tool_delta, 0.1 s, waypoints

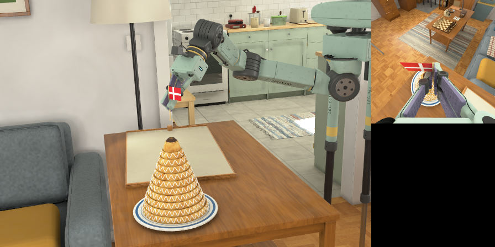R -58 298 1177, -48 71 -52, -74 0 68, 1. Base. Camera 614, -1 29 96, 100 5 0

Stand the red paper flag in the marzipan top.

R498480529501501499499 B500500500
